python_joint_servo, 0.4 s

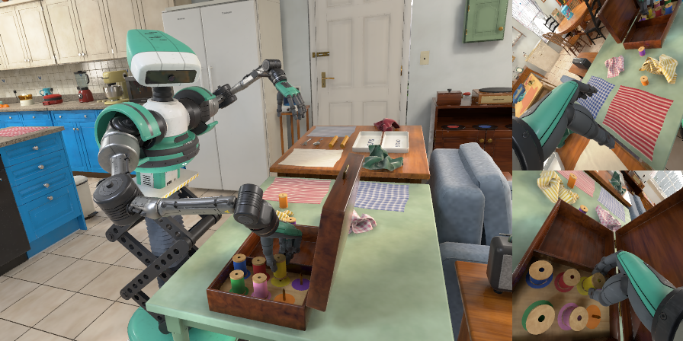R joints 63 54 -44 67 100 -82 -70, 565 -352 84, 0 0 -100, 30 95 -1, 24, tips 15 27 124, 24 67 125, 6 66 125, -10 43 56, -22 42 51. L joints 97 98 -62 121 110 -75 -9, 399 336 304, 0 0 -100, -82 57 0, 96, tips 15 12 123, 21 -106 124, 4 -106 125, -13 -107 122, -28 -104 102. Torso joints 218. Base. Camera 815 -1042 564, -37 87 -32, 93 36 -9
right.servo_j([1.097, 0.944, -0.764, 1.164, 1.738, -1.438, -1.221])
right.gripper.move(0.024)
right.move_thumb(0.015, 0.027, 0.124)
right.move_index(0.024, 0.067, 0.125)
right.move_middle(0.006, 0.066, 0.125)
right.move_ring(-0.010, 0.043, 0.056)
right.move_little(-0.022, 0.042, 0.051)
left.servo_j([1.696, 1.718, -1.081, 2.118, 1.926, -1.315, -0.152])
left.gripper.move(0.096)
left.move_thumb(0.015, 0.012, 0.123)
left.move_index(0.021, -0.106, 0.124)
left.move_middle(0.004, -0.106, 0.125)
left.move_ring(-0.013, -0.107, 0.122)
left.move_little(-0.028, -0.104, 0.102)
torso.move(0.218)
base.move(0.000, 0.000, 0.000)

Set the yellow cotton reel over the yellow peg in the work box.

right.servo_j([1.082, 0.937, -0.765, 1.154, 1.734, -1.424, -1.236])
right.gripper.move(0.010)
right.move_thumb(0.016, 0.042, 0.121)
right.move_index(0.023, 0.061, 0.124)
right.move_middle(0.006, 0.059, 0.122)
right.move_ring(-0.010, 0.044, 0.055)
right.move_little(-0.021, 0.041, 0.052)
